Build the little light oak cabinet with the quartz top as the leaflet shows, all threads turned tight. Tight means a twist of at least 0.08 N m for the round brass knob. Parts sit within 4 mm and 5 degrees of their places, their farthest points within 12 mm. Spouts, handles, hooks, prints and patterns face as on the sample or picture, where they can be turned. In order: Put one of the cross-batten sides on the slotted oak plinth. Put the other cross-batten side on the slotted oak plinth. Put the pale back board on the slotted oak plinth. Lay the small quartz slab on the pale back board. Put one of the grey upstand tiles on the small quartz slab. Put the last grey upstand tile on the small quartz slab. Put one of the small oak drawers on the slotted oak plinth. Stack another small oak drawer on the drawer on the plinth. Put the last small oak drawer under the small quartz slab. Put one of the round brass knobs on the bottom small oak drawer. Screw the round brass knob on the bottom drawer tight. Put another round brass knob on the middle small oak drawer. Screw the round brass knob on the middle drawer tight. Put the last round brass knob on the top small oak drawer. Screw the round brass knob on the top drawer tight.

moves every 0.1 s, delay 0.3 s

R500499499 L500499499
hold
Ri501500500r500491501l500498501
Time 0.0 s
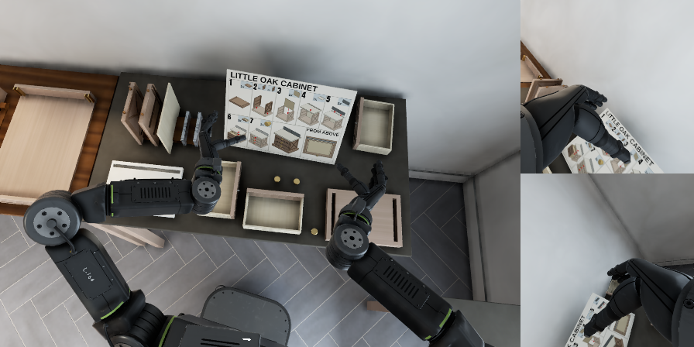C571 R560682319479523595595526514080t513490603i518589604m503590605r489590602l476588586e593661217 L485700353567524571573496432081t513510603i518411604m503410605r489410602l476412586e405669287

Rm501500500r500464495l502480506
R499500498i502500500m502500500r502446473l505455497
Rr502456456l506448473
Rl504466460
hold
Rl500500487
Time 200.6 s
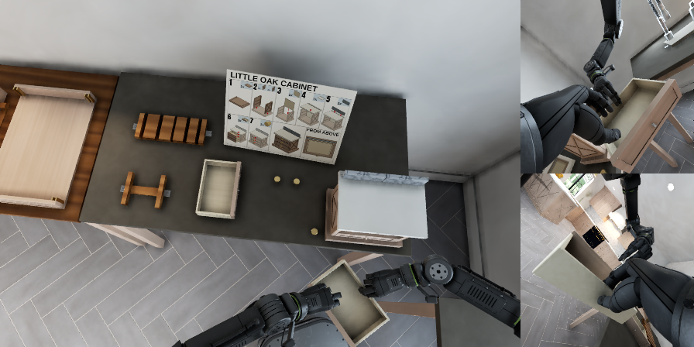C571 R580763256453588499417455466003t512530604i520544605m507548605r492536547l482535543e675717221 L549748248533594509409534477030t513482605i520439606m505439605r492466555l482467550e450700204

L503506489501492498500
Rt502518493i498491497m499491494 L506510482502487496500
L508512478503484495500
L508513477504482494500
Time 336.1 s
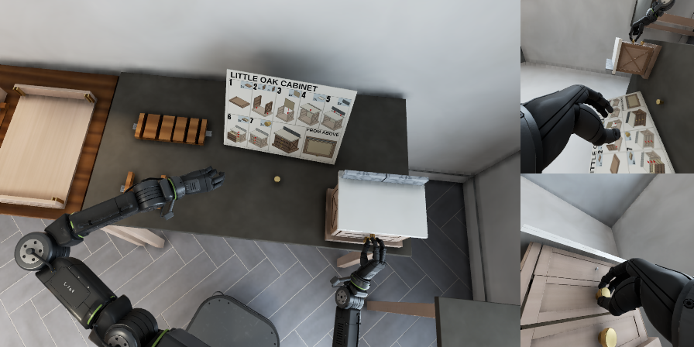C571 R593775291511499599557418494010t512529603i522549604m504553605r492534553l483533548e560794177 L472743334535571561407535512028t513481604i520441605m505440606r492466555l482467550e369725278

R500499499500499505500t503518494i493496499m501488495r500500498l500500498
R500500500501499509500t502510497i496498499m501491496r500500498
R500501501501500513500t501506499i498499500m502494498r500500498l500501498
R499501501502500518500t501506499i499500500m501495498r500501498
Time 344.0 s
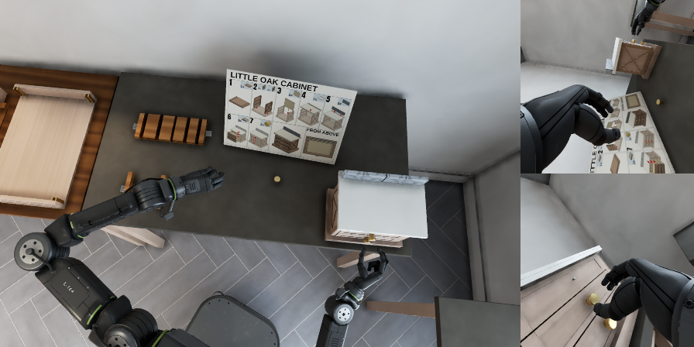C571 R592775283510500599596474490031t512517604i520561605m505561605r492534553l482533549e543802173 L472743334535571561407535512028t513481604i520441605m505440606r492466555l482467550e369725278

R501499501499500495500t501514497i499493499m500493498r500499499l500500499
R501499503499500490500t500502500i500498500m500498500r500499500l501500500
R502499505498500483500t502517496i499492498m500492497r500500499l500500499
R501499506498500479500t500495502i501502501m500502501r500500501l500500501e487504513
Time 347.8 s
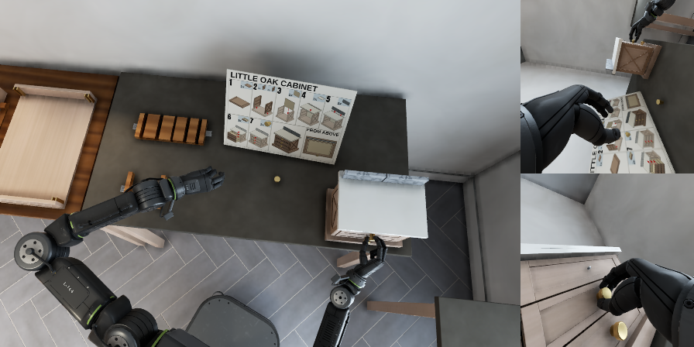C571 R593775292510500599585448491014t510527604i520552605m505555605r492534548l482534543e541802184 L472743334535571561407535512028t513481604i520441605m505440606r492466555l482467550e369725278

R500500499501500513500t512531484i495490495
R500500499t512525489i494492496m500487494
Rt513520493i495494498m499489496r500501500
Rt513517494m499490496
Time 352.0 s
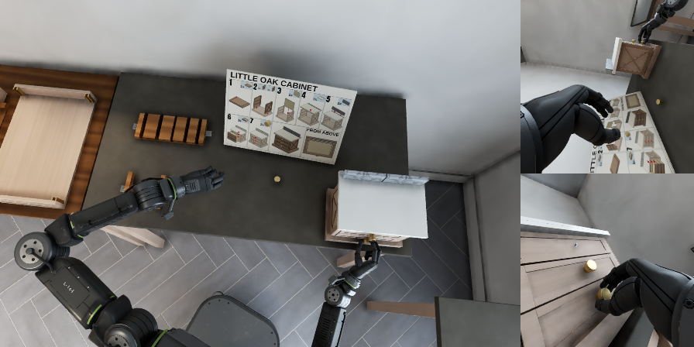C571 R593789292511500599586450491018t512524605i520554606m505555606r492534556l482533550e543802182 L472743334535571561407535512028t513481604i520441605m505440606r492466555l482467550e369725278

Rt509546466i497474487m498475485l501501498
R501501498500499501500i498474487r500500498
R501500498500499502500t507542471i497477489m500477487r500500498l500500498
R501499499500500504500t504537478i497481491m499481490r500500498l500500498
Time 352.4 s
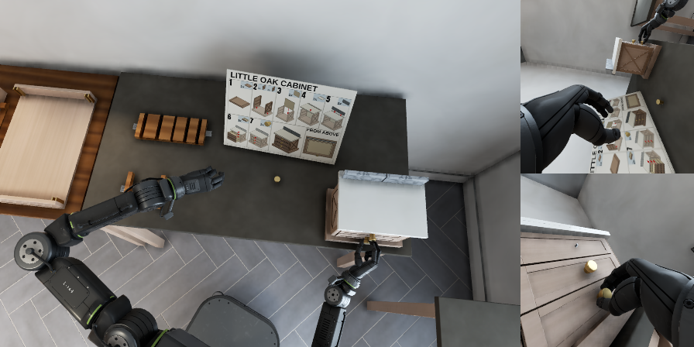C571 R593789292511500599586450491012t513528604i519551605m504554605r492534553l483533548e543802182 L471743334535571561407535512028t513481604i520441605m505440606r492466555l482467550e369725278

R501499499500500505500t502531485i497484494m500484493r500500498
R500500499501500509500t501523490i498488496m499488495r500500498l500500498e487503505
R499500500502500513500t499516495i498493498m497491497r500500498e484504506
R499500500502501517500t500512496i499495498m498494498r500500498l500501498e480504508
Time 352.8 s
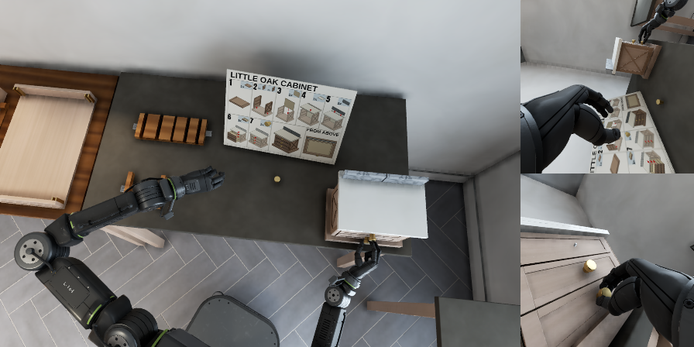C571 R593789292510500599588453491012t514527604i521551605m507554605r492534551l482533546e542802182 L472743334535571561407535512028t513481604i520441605m505440606r492466555l482467550e369725278

R500500500502500519500t501510497i499496498m499494498r500501498e484503507
R500500500502500520500t503512496i499495498m499492497e497501501
R500500499502500521500t504519493i498491497m499488495l500501500e512498495
R500500499502500521500t507531485i497485494m499482491r499501500
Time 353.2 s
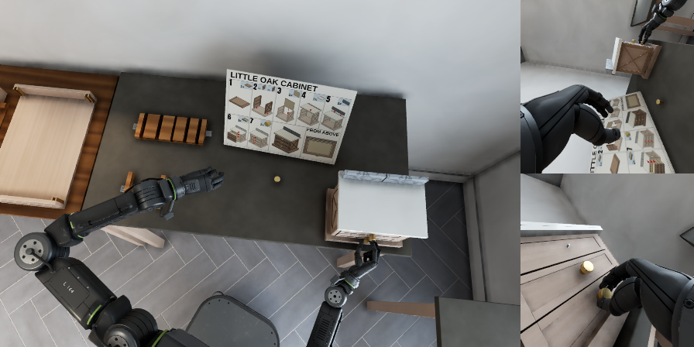C571 R593789292511500599594467490014t511526604i520552605m506555605r492534549l482534544e537803184 L472743334535571561407535512028t513481604i520441605m505440606r492466555l482467550e369725278

R500501499502500520500t510542473i496478490m499475486
R500501499501500514500t512542472m500475485
Rt512541473m501475486r500501499
R500502499500499503500t513538476i497480490m500476487
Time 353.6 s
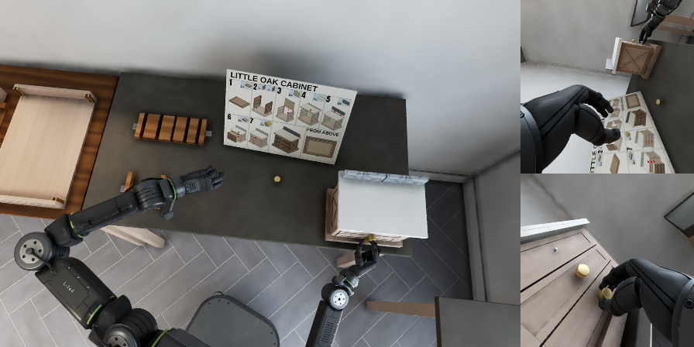C571 R593789292511500599599491489012t508528603i521551605m503555605r492535548l482535543e538803183 L472743334535571561407535512028t513481604i520441605m505440606r492466555l482467550e369725278

Rt513534481i497482492m500480490l500500499
Rt513529486i498485494m501483492
R500502500500500501500t510521492i499489496m499487495
Rt502508498i499496499m496494498l500500501
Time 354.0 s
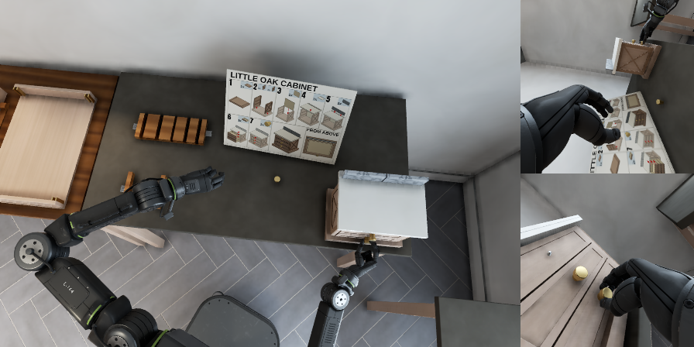C571 R593788292511500599599499489012t507529603i519551605m504555605r492536547l482535543e541802182 L472743334535571561407535512028t513481604i520441605m505440606r492466555l482467550e369725278

R501501500t498500500i499500500m498500500l500500501
Rt499500500i498501500m499501500
Rt500499500i499502500m499501500
R501501498t500499499i499502500m499502500
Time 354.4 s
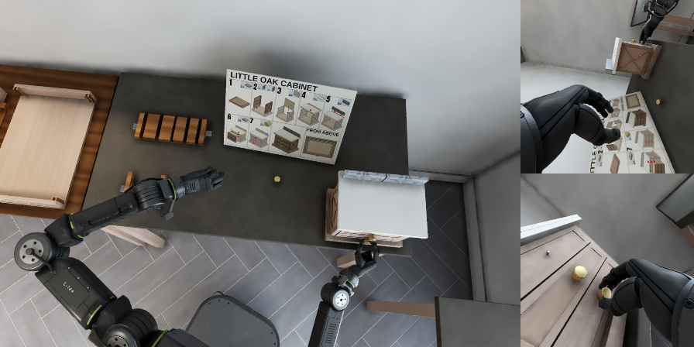C571 R593789292511500599599500489014t508527604i520551605m505556606r492536547l481535543e541802182 L472743334535571561407535512028t513481604i520441605m505440606r492466555l482467550e369725278

R501500496t501494499i499504499m499505499r500500501l501500501
R500499488t503490500i499508500m500506500l500500501
R498499480t504492501i500508500m501504500r500498505l501498503
R498499474t504496501i501504500m501500500r500499503l500499502
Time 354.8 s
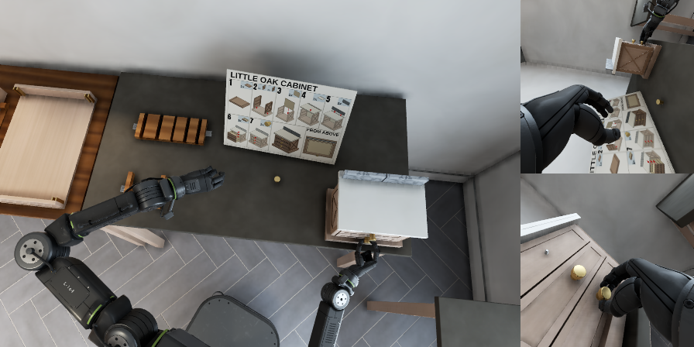C571 R593789293510501599599500490018t507525604i520555606m504557606r492536547l481535543e541802182 L472743334535571561407535512028t513481604i520441605m505440606r492466555l482467550e369725278

R498499475i501500500m501499500r500499506l501498505
R499499482t502501500
Rr500499504
hold
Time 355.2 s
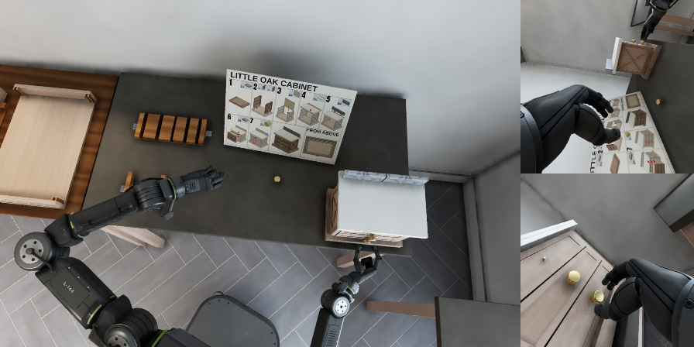C571 R593789286510501599599501490033t511517604i519563605m505562605r492534551l482534546e541802177 L472743334535571561407535512028t513481604i520441605m505440606r492466555l482467550e369725278

Rl500500501
hold
hold
Re507498498
Re515495495
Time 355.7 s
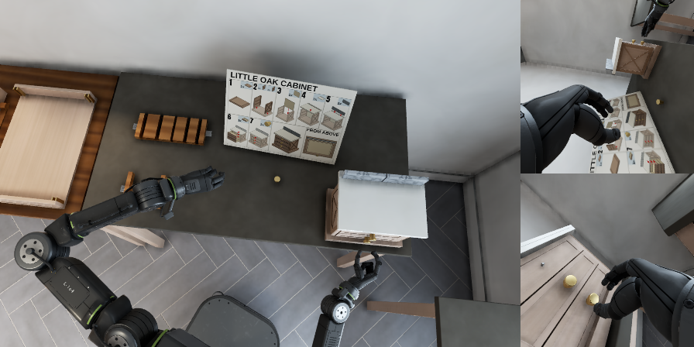C571 R592789283510501599599500490031t512517604i520561605m505561605r492533555l482532550e541802173 L472743334535571561407535512028t513481604i520441605m505440606r492466555l482467550e369725278

R501503497500499499500e518493492
R503513492499498498500e511495488
R504526486497496496500
R505539478496493494500
R504546473494491491500
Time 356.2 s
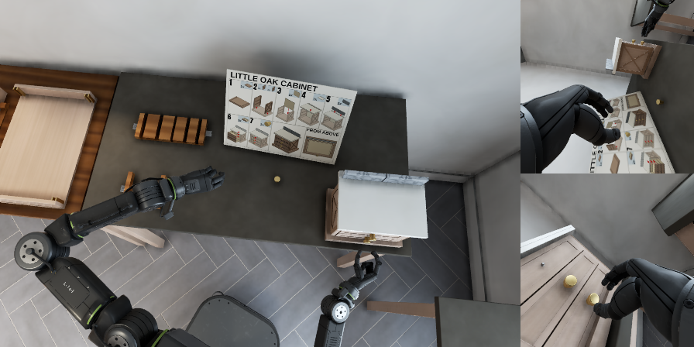C571 R592789283510500599599500490031t512517604i520561605m505561605r492533555l482533550e545801171 L472743334535571561407535512028t513481604i520441605m505440606r492466555l482467550e369725278

R502545470493490491500e472505483
R500540470492490491500e486500480
R500532470492490491500e519487468
R500522466491488489500e548471456
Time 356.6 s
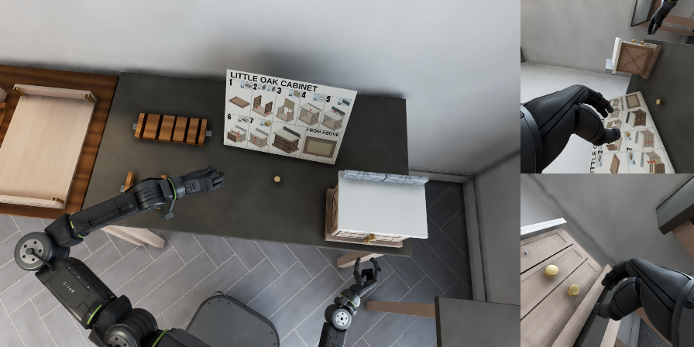C571 R594800277503504600600493497031t512517604i520561605m505561605r492533555l482533550e543801165 L472743334535571561407535512028t513481604i520441605m505440606r492466555l482467550e369725278

R502509461491486487500e560457451
R504492458490484486500e556449451
R506474460490484485500
R506457465490484486500
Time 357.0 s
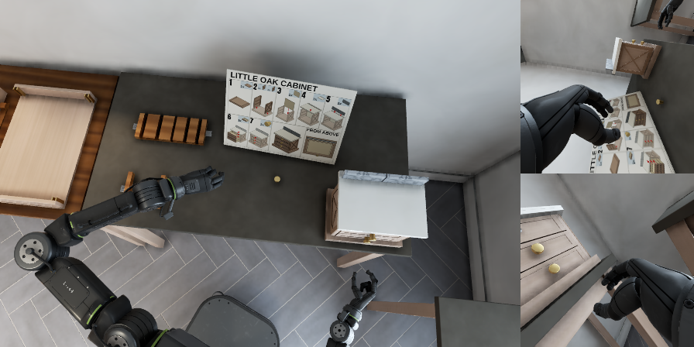C571 R593813267492514599598482510031t512517604i520561605m505561605r492533555l482533550e545798155 L472744334535571561407535512028t513481604i520441605m505440606r492466555l482467550e369725278

R505443472491484486500
R502434481491485487500
R498430492492486488500
R491430503493488489500
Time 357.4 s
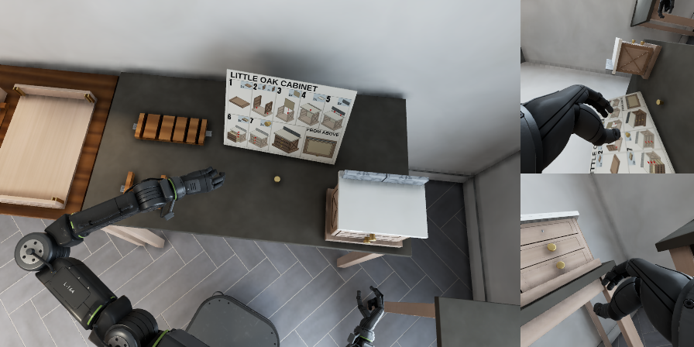C571 R595808253479529593590468530031t512517604i520561605m505561605r492533555l482533550e562780138 L472743334535571561407535512028t513481604i520441605m505440606r492466555l482467550e369725278

R485431512494488490500
R479435519494489491500
R476439525495491491500
R472445531495492492500
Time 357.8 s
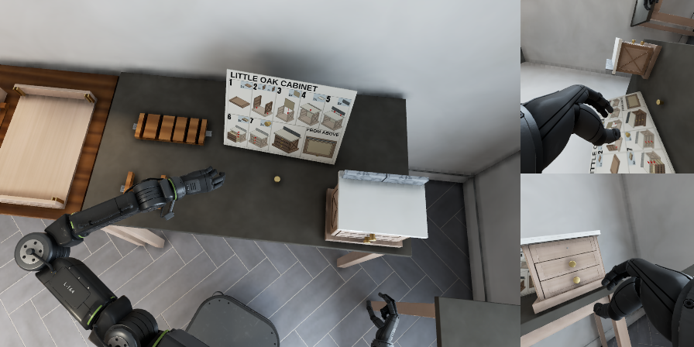C571 R595786248469542585578461548031t512517604i520561605m505561605r492533555l482533550e571761130 L472743334535571561407535512028t513481604i520441605m505440606r492466555l482467550e369725278

R469450536496493493500
R465455539496493494500
R462459541496494495500
R460463543497495495500
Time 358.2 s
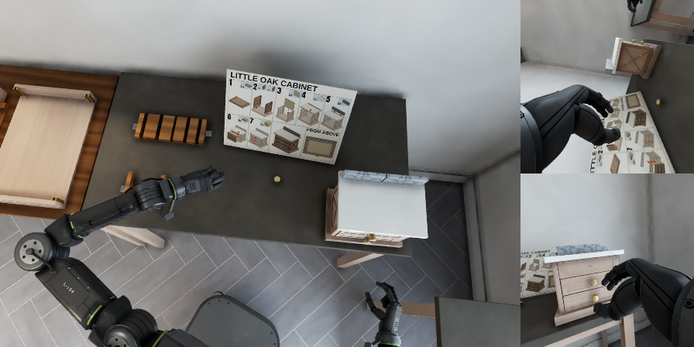C571 R587765256464552578567457560031t512517604i520561605m505561605r492533555l482533550e571769137 L472743334535571561407535512028t513481604i520441605m505440606r492466555l482467550e369725278

R459467545497495495500
R458470546498495496500
R458473544497495496500
R463478538498496497500
